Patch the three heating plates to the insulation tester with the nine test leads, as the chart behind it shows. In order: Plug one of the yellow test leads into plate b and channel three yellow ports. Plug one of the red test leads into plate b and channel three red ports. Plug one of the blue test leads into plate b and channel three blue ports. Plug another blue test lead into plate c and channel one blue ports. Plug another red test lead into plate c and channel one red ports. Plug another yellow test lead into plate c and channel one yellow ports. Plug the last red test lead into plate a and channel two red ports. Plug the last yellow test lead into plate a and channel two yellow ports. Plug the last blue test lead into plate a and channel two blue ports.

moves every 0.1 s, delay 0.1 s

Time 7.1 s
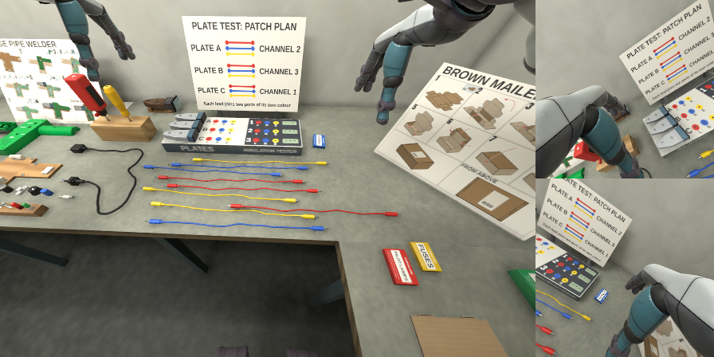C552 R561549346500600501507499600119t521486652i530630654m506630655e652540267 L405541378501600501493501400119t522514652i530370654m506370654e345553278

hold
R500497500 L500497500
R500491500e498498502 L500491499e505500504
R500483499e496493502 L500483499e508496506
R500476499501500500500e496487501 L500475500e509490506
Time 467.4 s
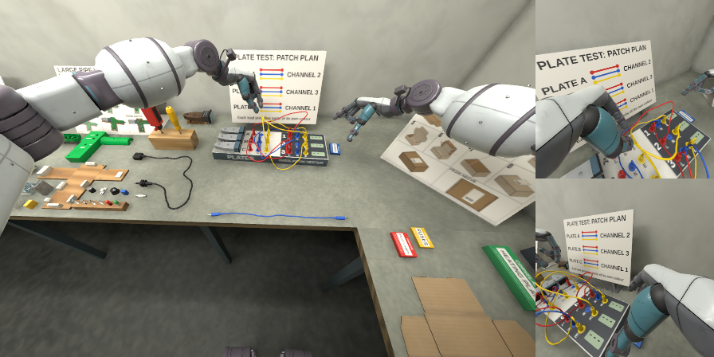C552 R579606399439579494488499599080t521491653i521627653m509554593e652549269 L492592416545587478462497408010t521463653i523421655m508445593e382547317

R496508470501502493500t500511500i500491501 L459489493t500503500
R495507464501502492500i500490501e515485477 L454489491e473496480
R495510461501503491500t500503498i500490500e515484476 L452491488e470496476
R496510461501503491500t500502499i500490500e513487476 L456495483500501502500e470495475
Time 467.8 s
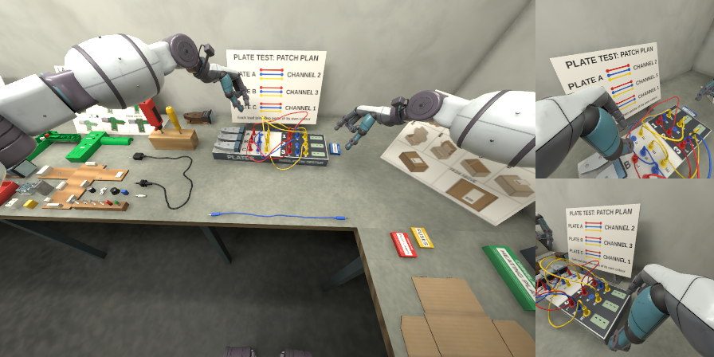C552 R577610384450586498492498600061t521502653i522613655m509554593e658544260 L473588413545587479462497407014t521466653i523418655m508445593e371546310

R495512460501502491500t500505500i500490500e512491477 L466505471501500504500e468497471
R496512460501502491500t500508500i500490494 L476513460502500507500e467496468
R495512460501502490500t500509498i501490489 L483519452502500508500e468496467
R495511460500502490500t501510491i502490484 L486519450503500508500e471495468
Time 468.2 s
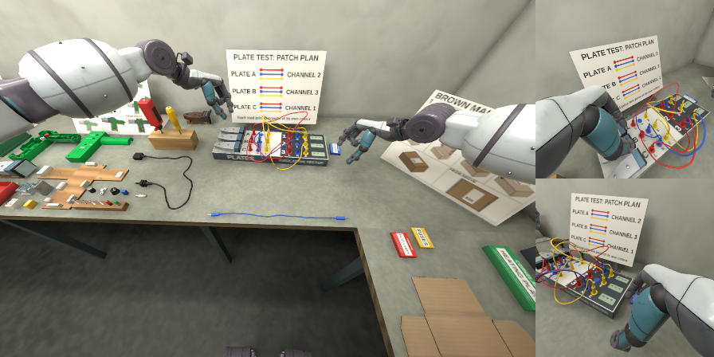C552 R576614370460591501495497600046t521510653i522599649m509554593e662541250 L463592400538591482463498407014t521466653i523418655m508445593e357545298

R495511461500502490500t502511485i502491487 L487521450502499509500
R495511461501502491500t502509482i502491492 L488520451502499509500
R495512461501503491500t501507488i501491497 L488520451502500508500
R495513461500503490500t501507495i501494499 L487521450502500508500
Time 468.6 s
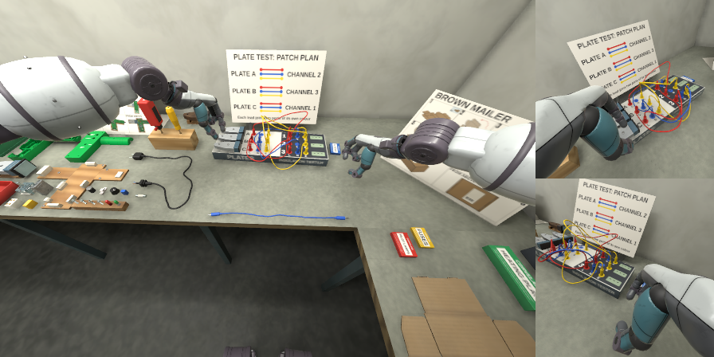C552 R574619355472596503499496600026t524524634i525587635m509554593e665542242 L457600380528595487464498407014t521466653i523418655m508445593e347544285

R494512462500502490500t500509499i500495500 L487521450502500508500e481498469
R494513462501502489500t500509500i500496500 L487522451502499509500e482496470
R494515465501503488500 L487521451502500509500
R494517467501504487500t500501500i500498500e498505506 L487522450502500509500
